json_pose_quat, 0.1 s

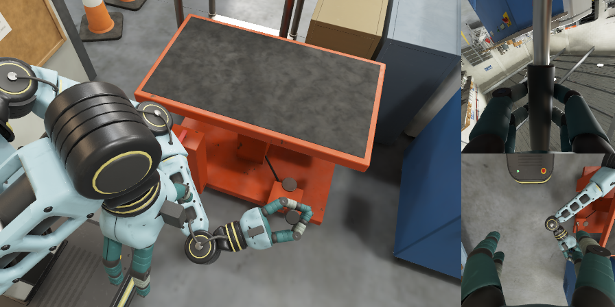R 470 69 1029, 0 0 -100, 0 100 0, 112, tips 19 -66 131, 19 66 131, -19 66 131, -19 -66 131. L 674 266 820, 78 59 20, -62 70 35, 0, tips 18 5 130, 19 -4 129, -19 -4 129, -19 5 130. Camera 602 -30 1460, -16 50 -85, 94 34 3
{"right": {"position": [0.470, 0.069, 1.029], "rotation": [0.001, 0.000, -1.000, 0.001], "gripper": 0.112, "thumb": [0.019, -0.066, 0.131], "index": [0.019, 0.066, 0.131], "middle": [-0.019, 0.066, 0.131], "ring": [-0.019, -0.066, 0.131]}, "left": {"position": [0.674, 0.266, 0.820], "rotation": [0.679, -0.088, 0.626, 0.374], "gripper": 0.000, "thumb": [0.018, 0.005, 0.130], "index": [0.019, -0.004, 0.129], "middle": [-0.019, -0.004, 0.129], "ring": [-0.019, 0.005, 0.130]}}

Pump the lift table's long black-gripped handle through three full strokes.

{"left": {"position": [0.673, 0.214, 0.794], "rotation": [0.681, -0.055, 0.609, 0.404], "thumb": [0.018, -0.024, 0.111], "index": [0.019, 0.032, 0.099], "middle": [-0.019, 0.032, 0.099], "ring": [-0.019, -0.032, 0.098]}}
